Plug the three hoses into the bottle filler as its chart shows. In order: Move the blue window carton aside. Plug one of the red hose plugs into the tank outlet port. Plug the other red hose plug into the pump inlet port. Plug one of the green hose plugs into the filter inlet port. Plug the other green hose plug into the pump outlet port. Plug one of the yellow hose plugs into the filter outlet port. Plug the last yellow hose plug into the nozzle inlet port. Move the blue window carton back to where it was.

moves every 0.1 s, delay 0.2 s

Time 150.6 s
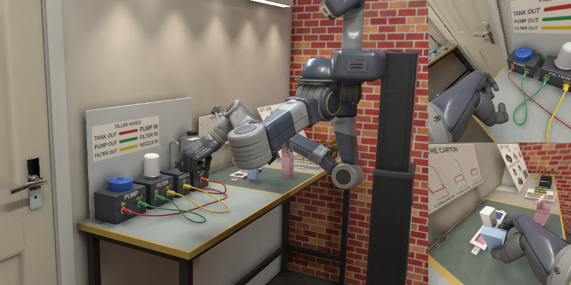C511 R544616744441577524538500593035t515521625i524570625m507571625r490542558l478541553e621609662 L485595611486594532592500540018t517476607i517430608m507457574r490459566l479461559e523557528

R487494476500484501500
R487497476500483501500
R487499476500484500500e501497488
R486500477500484500500e501497491
R486501477500484500500e502498495
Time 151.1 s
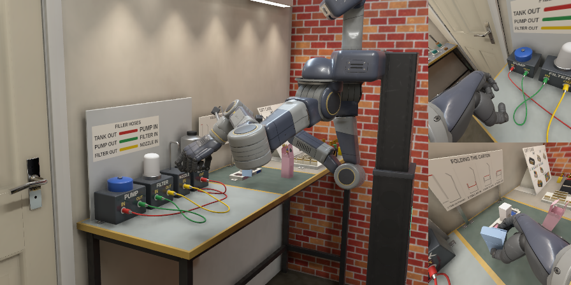C511 R537611731436576508512500599035t515521625i524570625m507571625r490542558l478541553e622608658 L485595611486594532592500540018t517476607i517430608m507457574r490459566l479461559e523557529

R487504476500484500500e503499497
R487507476500486500500
R487510476500489501500
R490513482500494501500
R495515490
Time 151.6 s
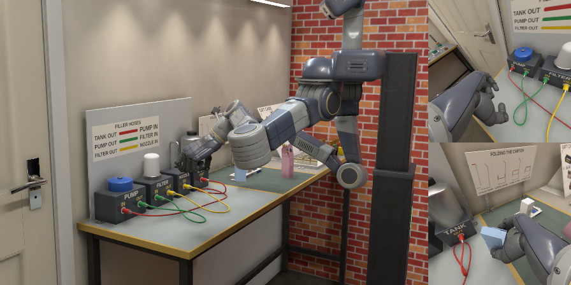C511 R528612717437577489483500598035t515521625i524570625m507571625r490542558l478541553e624607654 L485595611486594532592500540018t517476607i517430608m507457574r490459566l479461559e523557529

R499513496
R501510500
R501507501
R501504501
hold
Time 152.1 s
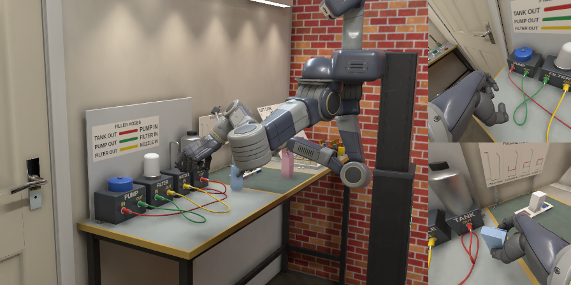C511 R525619711437577486477499597035t515521625i524570625m507571625r490542558l478541553e625606650 L485595611486594532592500540018t517476607i517430608m507457574r490459566l479461559e523557528

R502500500
hold
hold
Rt501505499i500497499m500498499
Rt500502500i500499500m500499500
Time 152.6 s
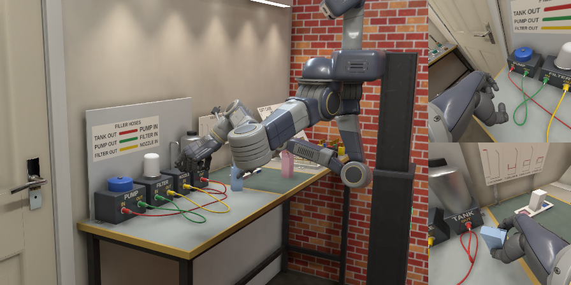C511 R525621711437577486477499597035t515521625i524570625m507571625r490542558l478541553e625605649 L485595611486594532592500540018t517476607i517430608m507457574r490459566l479461559e523557528

Rt500499500i500501500m500501500
Rt500498500i500502500m500502500
Rt500497500i500503500m500504500
Rt500496500i500504500m500505500
Rt500489500i500512500m500512500r500500502l500500502
Rt500487500i500515500m500514500r500500504
Rr500499503l501498503
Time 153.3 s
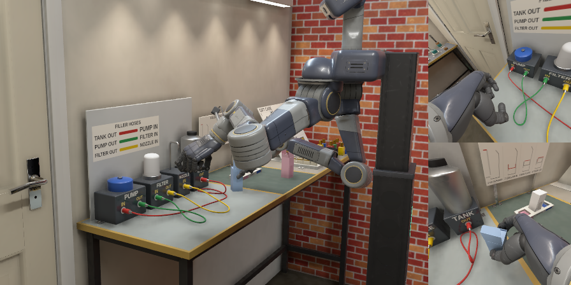C511 R525621711437577486477499597044t515517625i524575626m507576625r490542558l478541553e625605649 L485595611486594532592500540018t517476607i517430608m507457574r490459566l479461559e523557528

Rr500500502l501498503
Rr500500502l501499503
Rr500500502
Rr500500502l500500502
Rr500500502l500500502
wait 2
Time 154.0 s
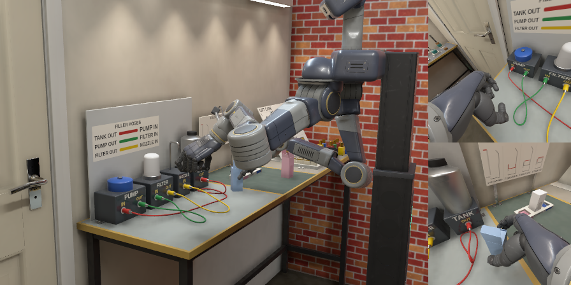C511 R525621711437577486477499597069t515504625i524588626m507588625r490541565l478539559e625605649 L485595611486594532592500540018t517476607i517430608m507457574r490459566l479461559e523557528

R502499500r500499501
R506493501
R512485503
R521473505
R528463507
R530459507
R528459507
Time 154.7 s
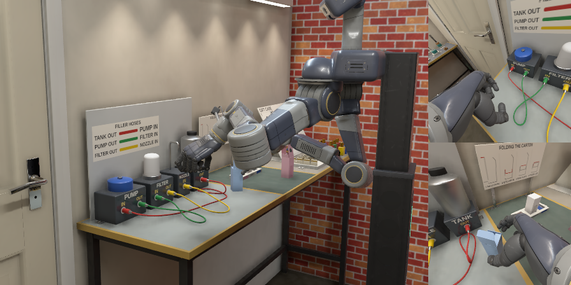C511 R530614712437576486477499597069t515504625i524588626m507588625r490540566l478539560e626605648 L485595611486594532592500540018t517476607i517430608m507457574r490459566l479461559e523557528

R523465506
R517473505
R510485503
R504495501
hold
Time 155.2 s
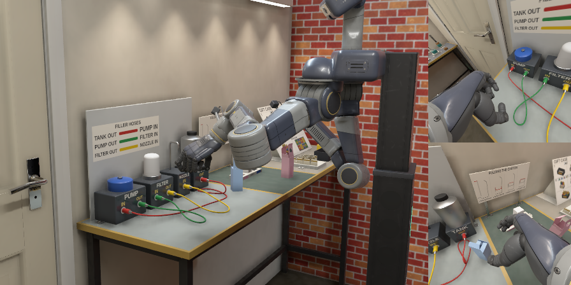C511 R543594716437576486478499597069t515504625i524588626m507588625r490540566l478539560e624608656 L485595611486594532592500540018t517476607i517430608m507457574r490459566l479461559e523557529

hold
R501500500
hold
hold
hold
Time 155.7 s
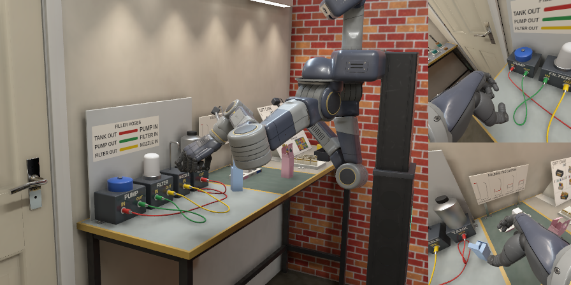C511 R544593716437577486477499597069t515504625i524588626m507588625r490540566l478539560e624608657 L485595611486594532592500540018t517476607i517430608m507457574r490459566l479461559e523557528

hold
hold
hold
hold
hold
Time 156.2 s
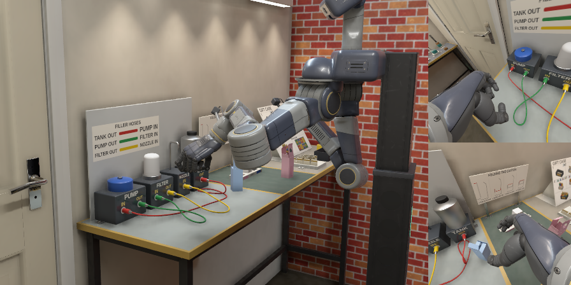C511 R544593716437577486477499597069t515504625i524588626m507588625r490540566l478539560e624608657 L485595611486594532592500540018t517476607i517430608m507457574r490459566l479461559e523557529

done
